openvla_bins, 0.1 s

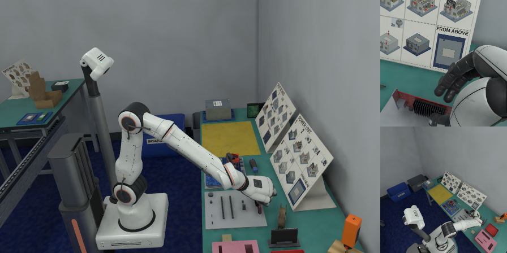R 295 299 1485, 9 54 84, 100 -6 -7, 31, tips 21 40 176, 33 93 178, 9 92 177, -14 57 94, -31 55 85. Base. Camera 1048, -9 -88 -46

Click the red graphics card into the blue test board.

128 130 131 128 128 128 58 128 128 128 128 128 128 128 128 128 128 128 128 128 128 128 128 128 128
